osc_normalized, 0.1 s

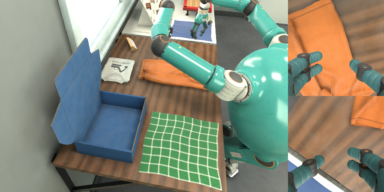R 542 -129 124, 0 0 -100, 11 99 0, 37, tips 0 -27 146, 12 27 147, -12 26 147. L 576 139 128, 0 0 -100, 32 -95 0, 44, tips 0 31 145, 12 -30 146, -12 -30 147. Base. Camera -168 923 825, 53 -45 -72, -64 -77 1

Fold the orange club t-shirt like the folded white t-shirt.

[-0.025, 0.063, -0.015, -0.003, -0.003, 0.042, 0.42, 0.000, 0.000, 0.000, 0.000, 0.000, 0.000, 0.000, 0.000, 0.000, 0.072, 0.057, -0.025, -0.003, -0.005, 0.073, 0.44, 0.000, 0.000, 0.000, 0.000, 0.000, 0.000, 0.000, 0.000, 0.000, 0.000, 0.000, 0.000]
